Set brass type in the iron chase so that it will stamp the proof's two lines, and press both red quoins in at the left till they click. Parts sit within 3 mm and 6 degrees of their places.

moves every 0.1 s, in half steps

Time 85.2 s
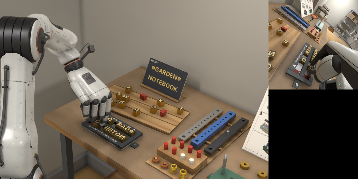C531 R472700541502600498573497431005t521547676i522583678m510564589r485561580l469559572e434593468

R500506497t499500500i500499500
Rt500499500i500501500
R501498499t500499500i500502500
R501494499t500498500i499502500
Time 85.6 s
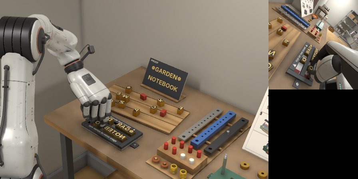C531 R472701541502600498573497431008t521545677i522585678m510564589r485561580l469560572e434593468

R500490500t500498500i499503500
R499476499t500492500i499509500m500497504r500499502l501497503
R501464501500496500500i499510500m500499505r500497509l500498504
R505470520500474500500m499499511r500499507l501497508
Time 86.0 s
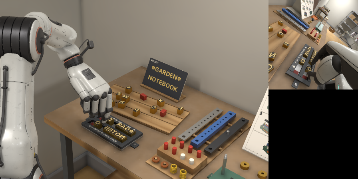C531 R472696542502600498575497434019t521538677i521594678m510562593r486558585l469557576e434592466

R512484541499450499500m499501507r500499504l501500505
R518490558499430499500m499500504r500500503l501499503
R520492570500418500500m500500503r500500503l501500502
R522494574503412500500m500500503r500500503l500500502
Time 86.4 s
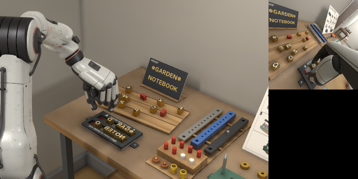C531 R475694555503600498598497482021t521537677i521597679m509562600r486559590l469556581e433591463

R522496571503412500500m500500503r500500503l500500502
R523500572503412500500m500500503l500500503
R520504570506414500500m500500503r500499502
R518506561506426500500m500500503r500499502
